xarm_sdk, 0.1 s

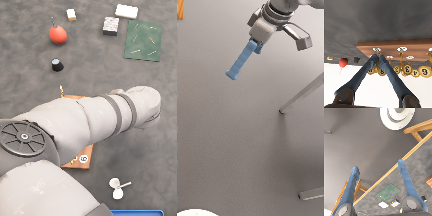R 562 -162 190, 0 0 -100, -41 91 0, 124. L 635 301 48, 52 49 -70, -68 73 0, 6. Camera 275 297 702, 39 -29 -87, -40 -91 13
right.set_servo_cartesian([562.4, -162.4, 189.6, -179.9, 0.0, -155.5])
right.set_gripper_position(850)
left.set_servo_cartesian([634.8, 301.4, 47.9, -179.9, 45.3, -136.8])
left.set_gripper_position(43)

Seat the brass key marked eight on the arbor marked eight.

right.set_servo_cartesian([562.6, -162.3, 189.5, -180.0, 0.0, -155.5])
left.set_servo_cartesian([636.3, 300.1, 45.9, -179.9, 44.8, -129.3])
left.set_gripper_position(0)
